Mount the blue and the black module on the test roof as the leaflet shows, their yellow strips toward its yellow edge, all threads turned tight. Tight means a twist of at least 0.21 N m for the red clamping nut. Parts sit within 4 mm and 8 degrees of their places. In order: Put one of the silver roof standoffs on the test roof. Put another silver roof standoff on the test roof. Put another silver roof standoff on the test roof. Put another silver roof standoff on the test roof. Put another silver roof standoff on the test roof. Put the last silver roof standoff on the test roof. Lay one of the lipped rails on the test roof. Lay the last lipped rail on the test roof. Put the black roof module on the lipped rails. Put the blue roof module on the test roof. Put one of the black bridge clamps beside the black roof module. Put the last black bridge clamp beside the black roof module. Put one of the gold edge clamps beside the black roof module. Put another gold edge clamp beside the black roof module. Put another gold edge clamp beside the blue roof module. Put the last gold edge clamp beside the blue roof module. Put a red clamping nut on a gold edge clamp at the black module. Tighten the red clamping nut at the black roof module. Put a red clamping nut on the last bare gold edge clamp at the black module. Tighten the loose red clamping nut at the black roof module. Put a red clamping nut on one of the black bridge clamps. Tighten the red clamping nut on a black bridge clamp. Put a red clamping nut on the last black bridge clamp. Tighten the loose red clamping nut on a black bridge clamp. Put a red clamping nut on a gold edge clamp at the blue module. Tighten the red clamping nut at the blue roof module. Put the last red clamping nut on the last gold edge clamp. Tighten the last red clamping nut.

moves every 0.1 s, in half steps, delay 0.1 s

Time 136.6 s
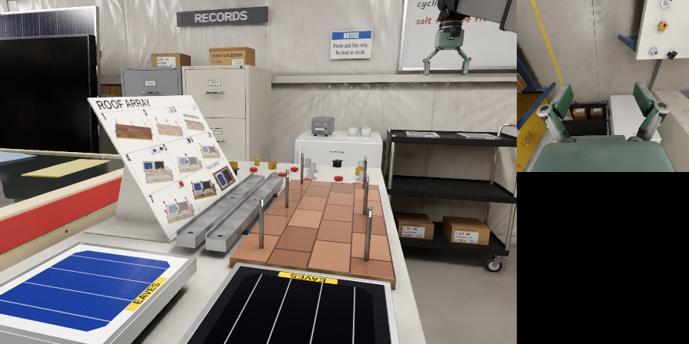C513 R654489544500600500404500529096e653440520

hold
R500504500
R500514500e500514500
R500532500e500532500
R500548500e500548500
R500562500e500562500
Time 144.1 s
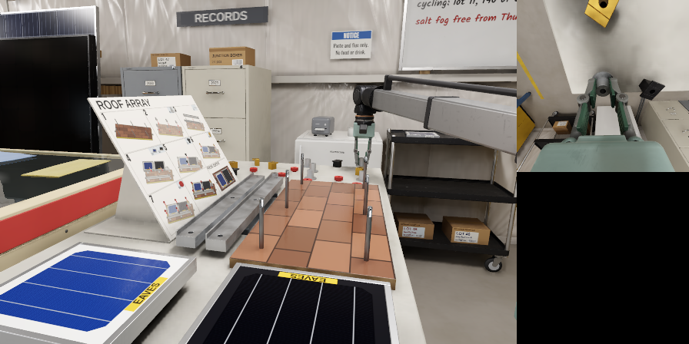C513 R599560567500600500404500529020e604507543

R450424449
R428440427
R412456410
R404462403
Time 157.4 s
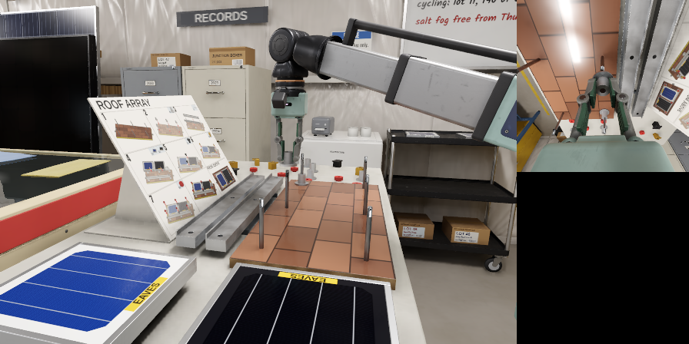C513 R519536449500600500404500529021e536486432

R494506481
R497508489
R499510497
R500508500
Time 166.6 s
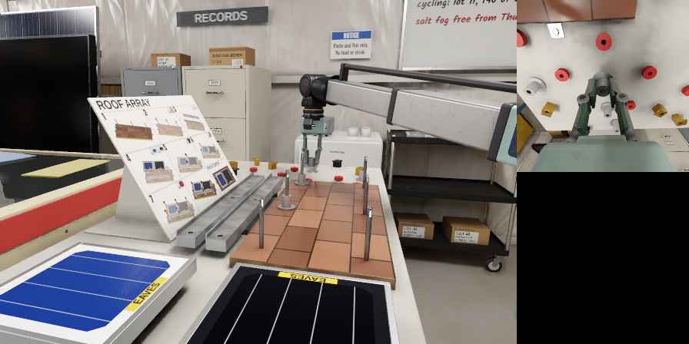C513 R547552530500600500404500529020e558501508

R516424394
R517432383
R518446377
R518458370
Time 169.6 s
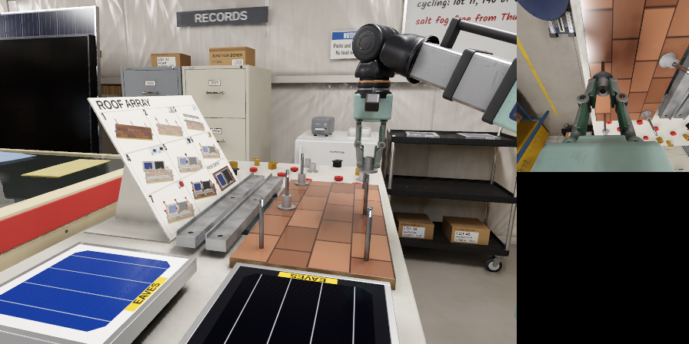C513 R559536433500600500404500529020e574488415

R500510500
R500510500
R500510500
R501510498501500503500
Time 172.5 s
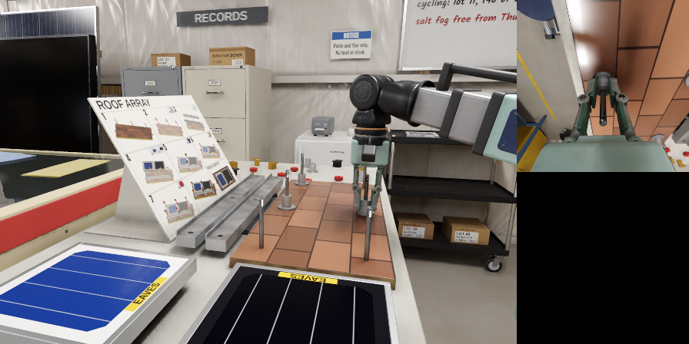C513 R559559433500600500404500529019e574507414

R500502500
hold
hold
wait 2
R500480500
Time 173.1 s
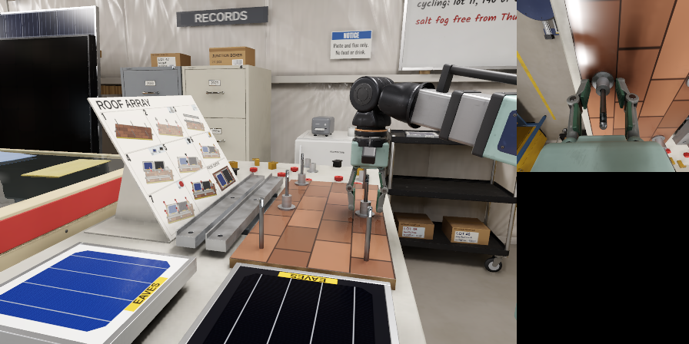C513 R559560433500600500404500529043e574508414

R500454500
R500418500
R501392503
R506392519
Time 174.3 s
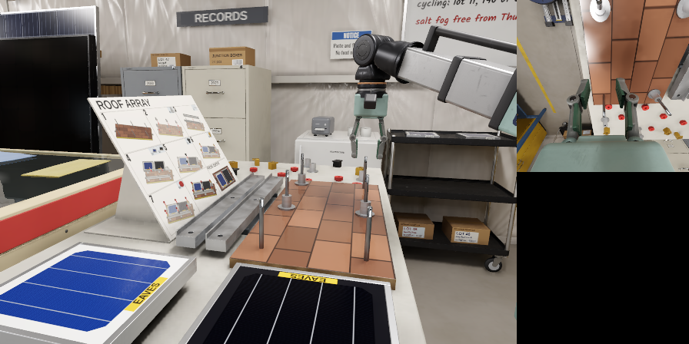C513 R568537462499600499404500529043e579488439

R540502636
R541504634
R541510634
R540522633
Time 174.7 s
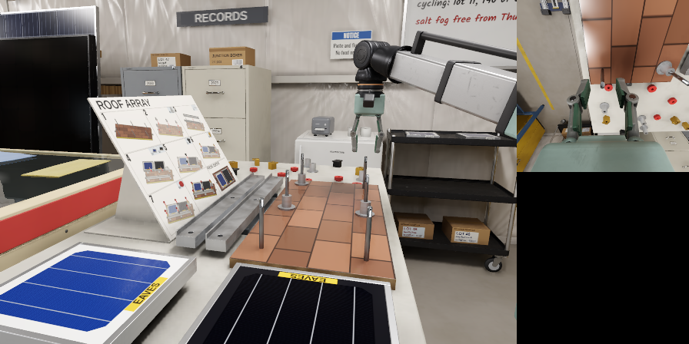C513 R575537485499600499404500529043e584487460

R539534630
R539548626
R537560620
R534570612
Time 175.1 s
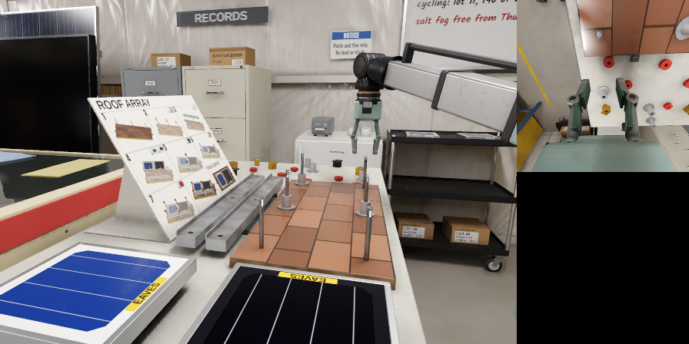C513 R581543506499600499404500529043e588491481

R532572604
R524560580
R518542557
R510524532
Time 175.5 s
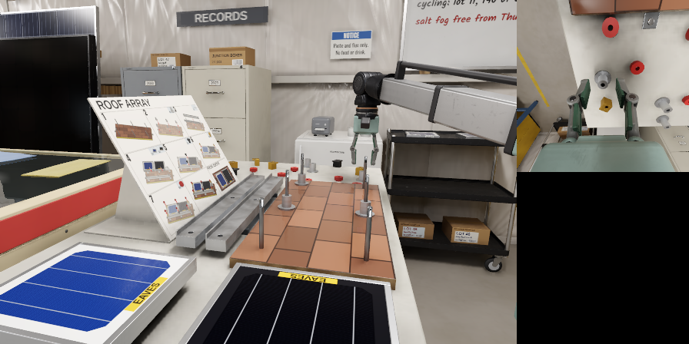C513 R586554522500600499404500529044e593500498

R505512516
R501506507
hold
hold
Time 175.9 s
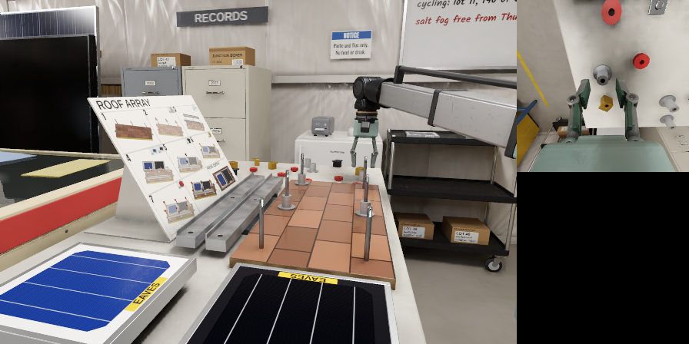C513 R587556525500600500404500529044e594503502

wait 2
R500508500
R500518500
R500532500
R500540500
R500538500
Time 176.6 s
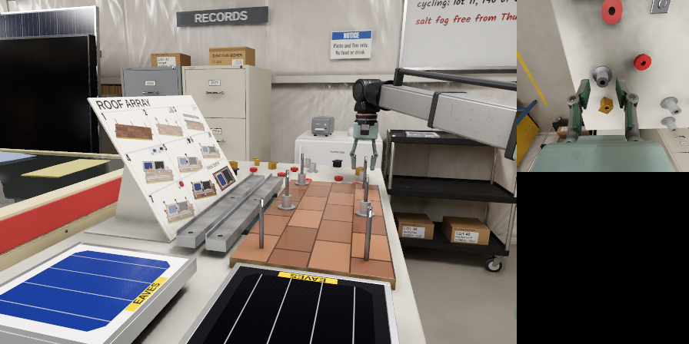C513 R587559525500600500404500529043e594505502

R500530500
hold
hold
R500502500
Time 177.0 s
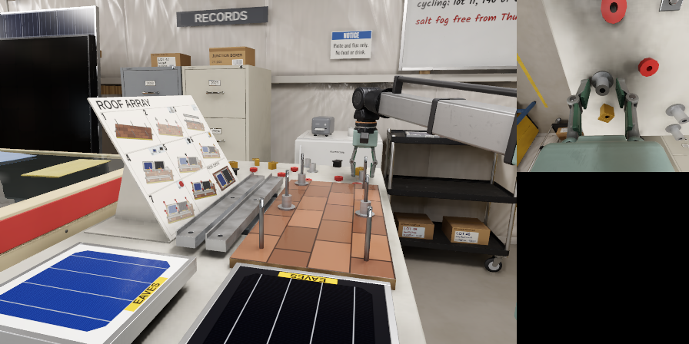C513 R587564525500600500404500529044e594510502

R500502500500500500468
hold
hold
hold
hold
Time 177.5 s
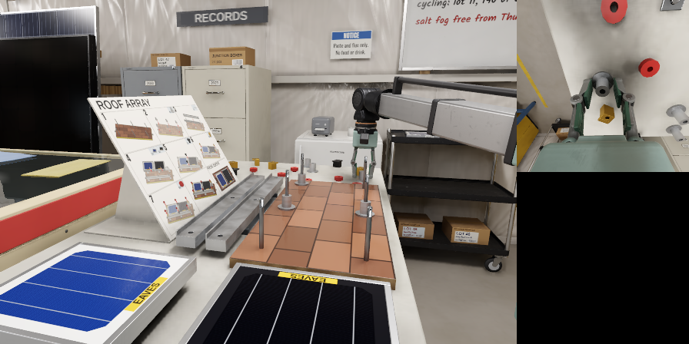C513 R587564525500600500404500529026e594510502

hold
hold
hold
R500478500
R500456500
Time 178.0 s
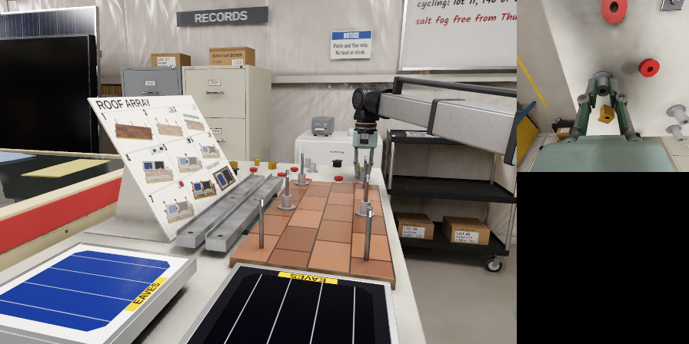C513 R587564525500600500404500529019e594510502

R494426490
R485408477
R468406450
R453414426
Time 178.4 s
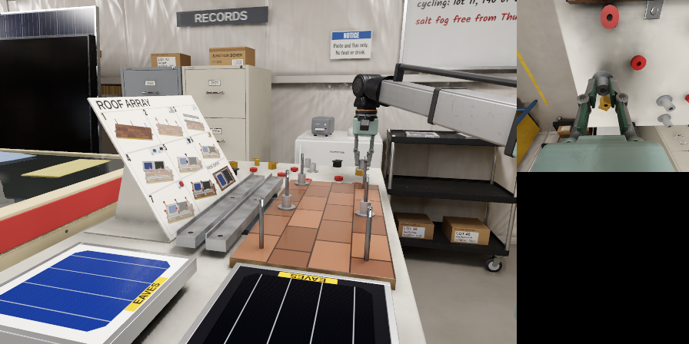C513 R586552523500600500404500529020e593502500

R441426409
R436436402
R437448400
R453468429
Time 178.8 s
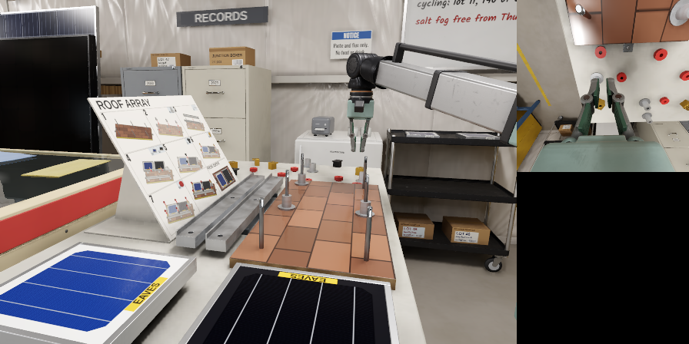C513 R576540509500600500404500529011e585490488

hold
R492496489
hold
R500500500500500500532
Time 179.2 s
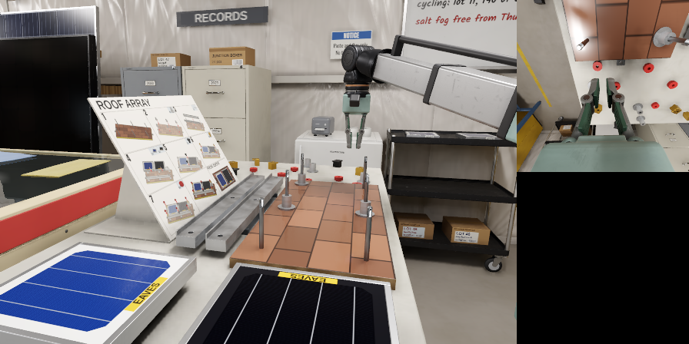C513 R572537502500600500404500529011e581487479

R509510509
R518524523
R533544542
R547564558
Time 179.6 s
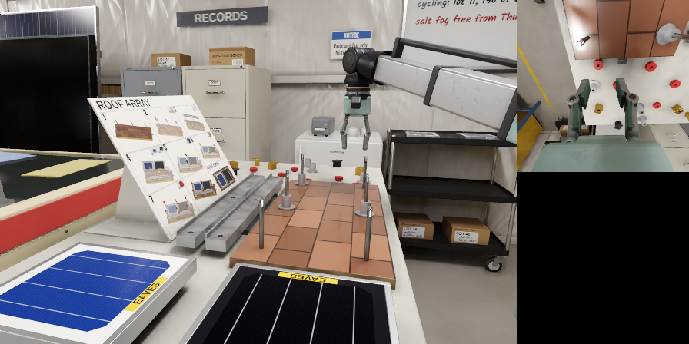C513 R573539504500600500404500529043e581488480

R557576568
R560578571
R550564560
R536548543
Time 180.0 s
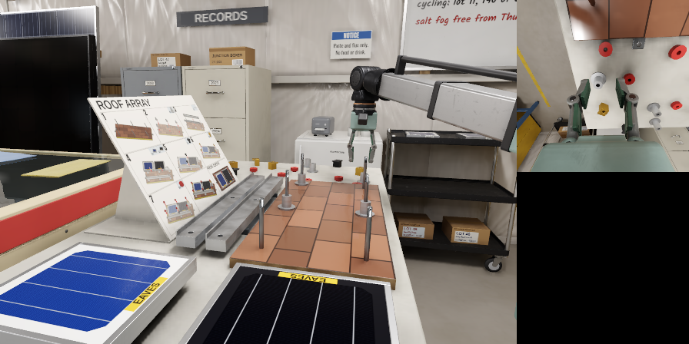C513 R582551515500600500404500529043e589497490

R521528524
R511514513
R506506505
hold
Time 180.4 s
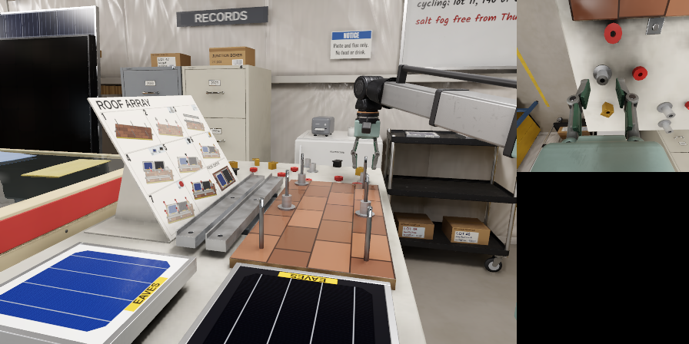C513 R586556519500600500404500529043e593503495

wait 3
R500508500
R500518500
R500532500
R500540500
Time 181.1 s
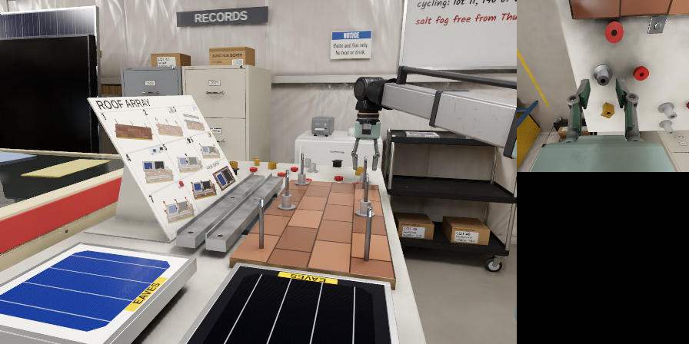C513 R586557519500600500404500529043e593504495

R500538500
R500530500
hold
hold
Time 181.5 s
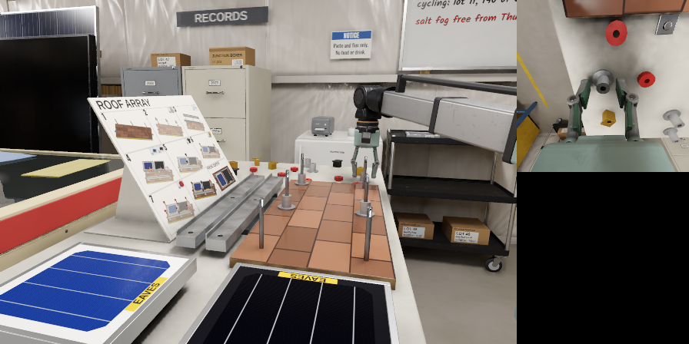C513 R586563519500600500404500529043e593509495

R500502500
R500502500500500500468
hold
R500500500
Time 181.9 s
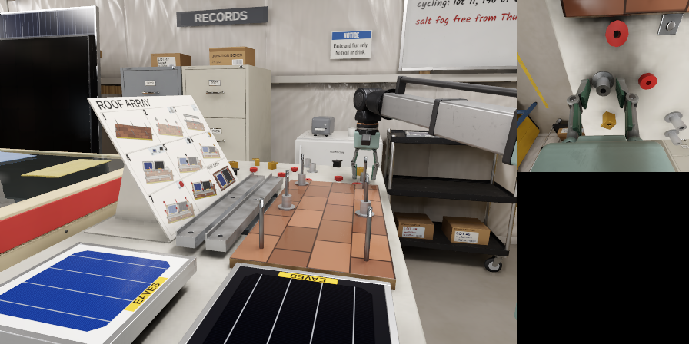C513 R586564519500600500404500529042e593510495

hold
hold
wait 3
R500478500
R499454497
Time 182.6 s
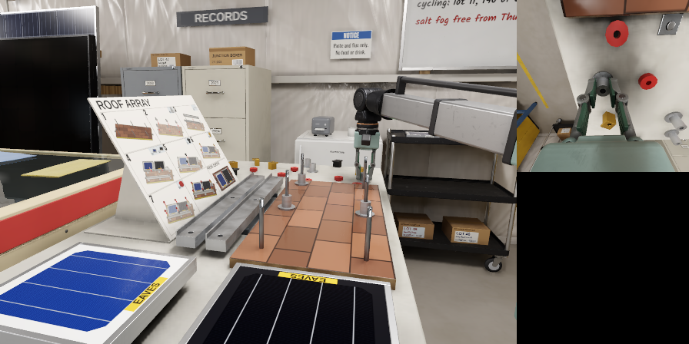C513 R586564519500600500404500529020e593510495

R490420488
R482400473
R465396450
R451404425
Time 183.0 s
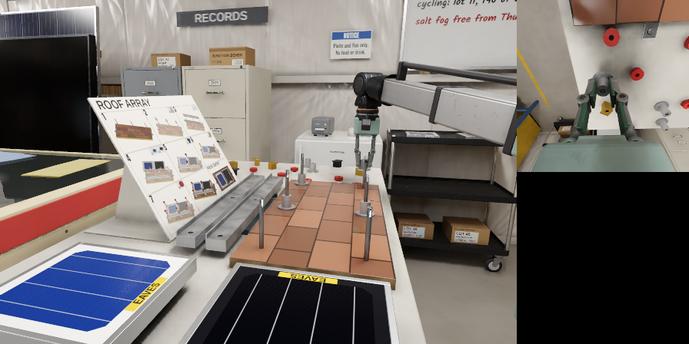C513 R584551517500600500404500529020e592501494

R438420407
R431432397
R427450393
R424466386
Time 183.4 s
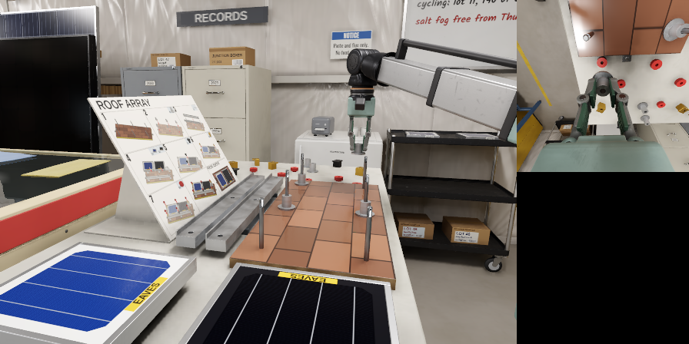C513 R574538502500600500404500529020e584488481

R421484383
R419492382
R419498382
R419500382
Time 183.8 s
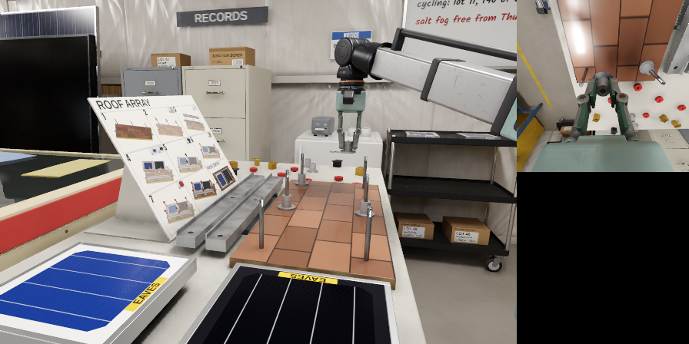C513 R561535483500600500404500529020e573485463

R421502383
R422502381
R420500380
R420500380
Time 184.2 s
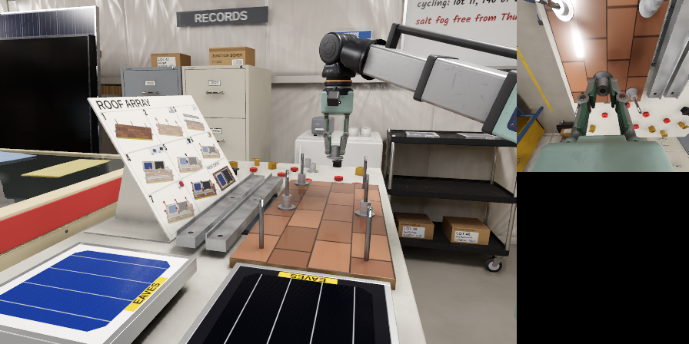C513 R548535463500600500404500529020e563486445

R419500382
R419502382
R419502382
R422502381
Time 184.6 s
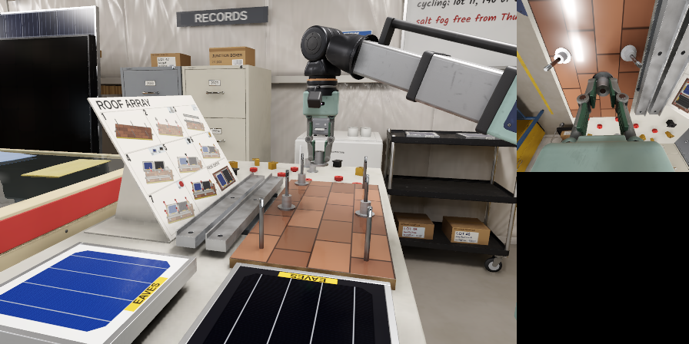C513 R534535443500600500404500529020e552486428

R422500381
R421500383
R419500382
R419500382
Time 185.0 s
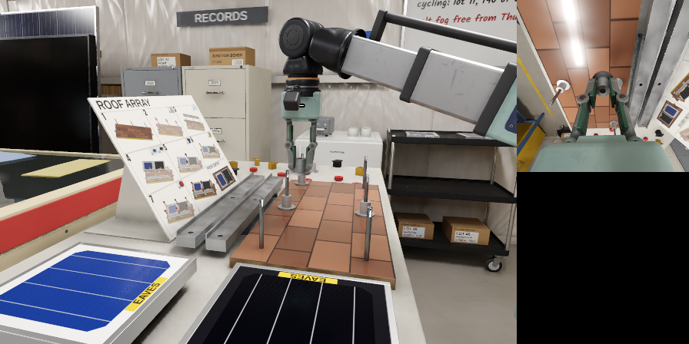C513 R521535423500600500404500529020e541486410

R421500383
R426500390
R440502411
R458502438
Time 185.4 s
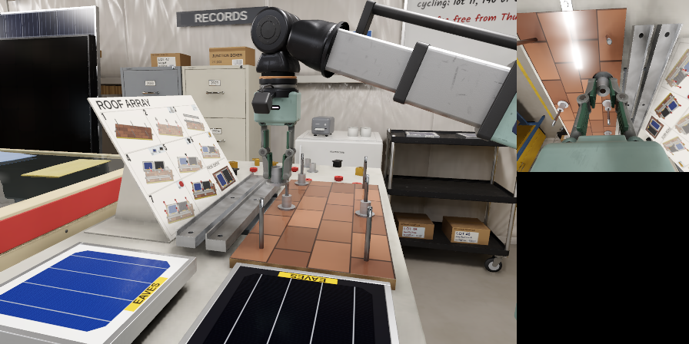C513 R508535404500600501404500529020e530486394

R475500465
R487500482
hold
hold
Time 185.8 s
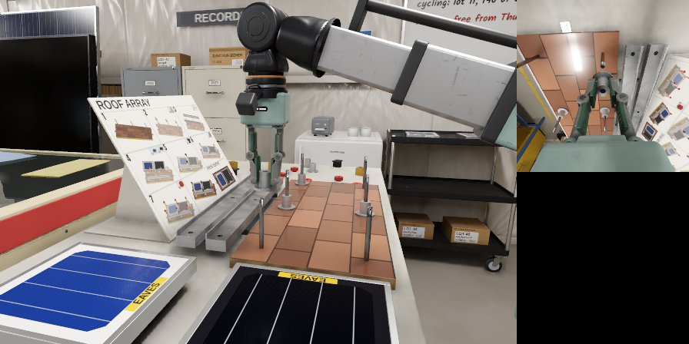C513 R504535398500600500404500529020e525486387

hold
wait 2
R497500489
R494502477
R491502470
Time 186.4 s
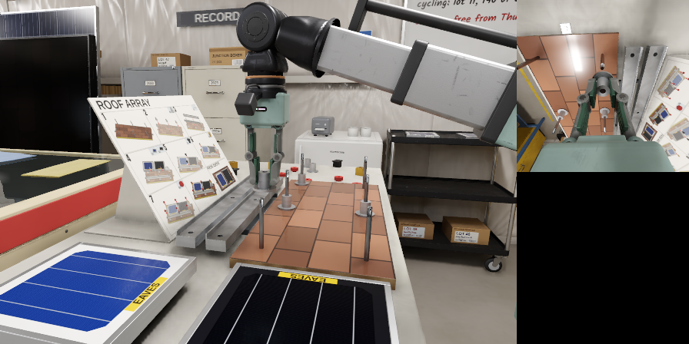C513 R503536397500600500404500529020e525486387

R491504470
R492506480
R497508489
R499508497
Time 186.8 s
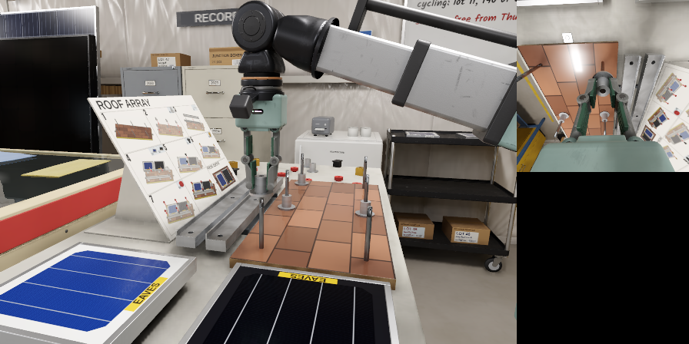C513 R502536393500600500404500529020e524487383

R501508498
R500510500
R500510500
R502510501501500503500
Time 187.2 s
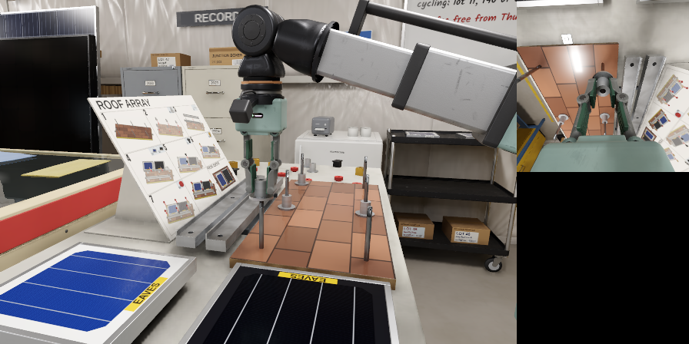C513 R502538393500600500404500529020e524488383

R503510499502500505500
R504512500503500508500
R503512499503500508500
R503512499
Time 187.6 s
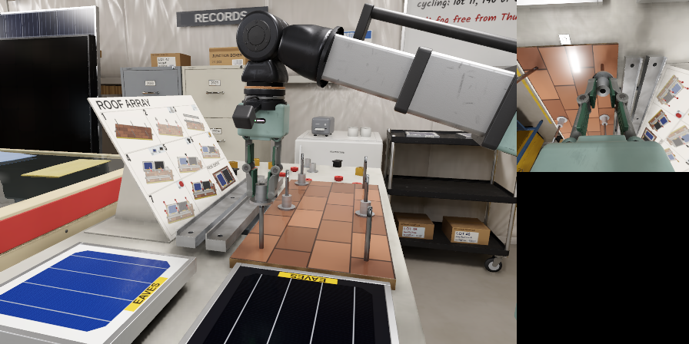C513 R502540393497600501404497529020e525490382

R503512499
R501512498
R501510498
R500508500499500497500
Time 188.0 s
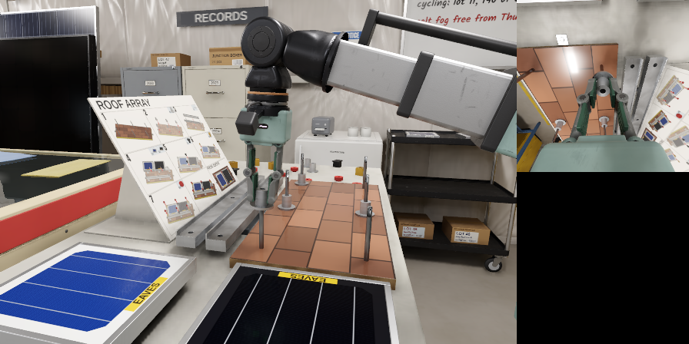C513 R503542393495600502404495529020e527492381

R500508500498500495500
hold
hold
hold
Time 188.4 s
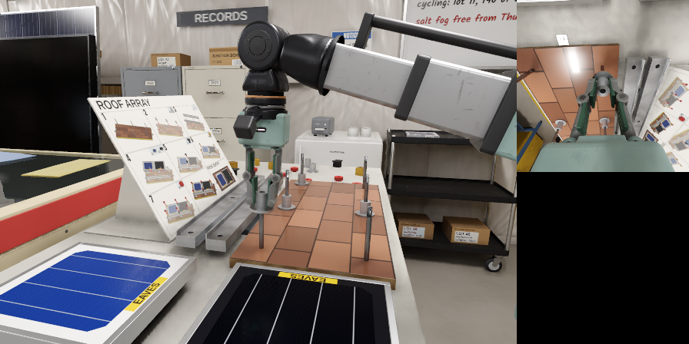C513 R502543393497600501404497529020e526493382

hold
R498504499499500497500
R498512499498500495500
R497522501
R499534502
R500548500
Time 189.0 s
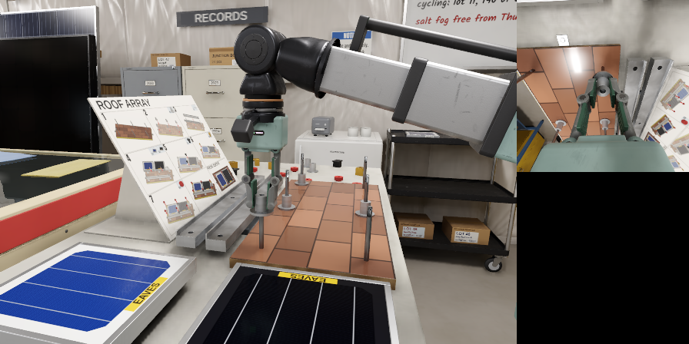C513 R502545393499600500404499529020e524494382

R500560500
R500564500
R500556500500500500500
R500544500
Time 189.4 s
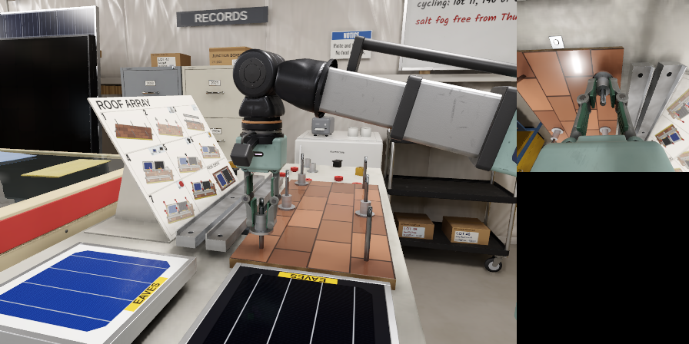C513 R502553393500600500404500529020e524502382

R500530500500500500523
hold
hold
hold
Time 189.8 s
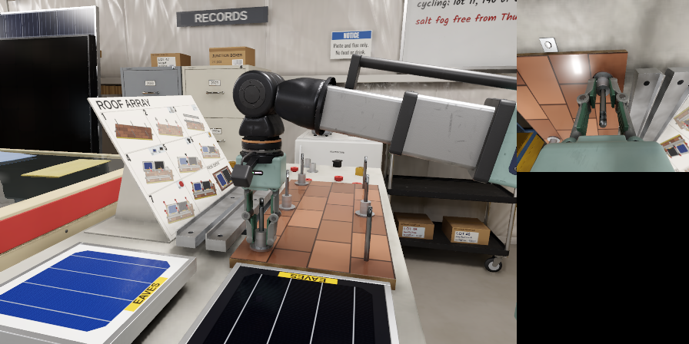C513 R502560393500600500404500529020e525507382

hold
R500500500
hold
hold
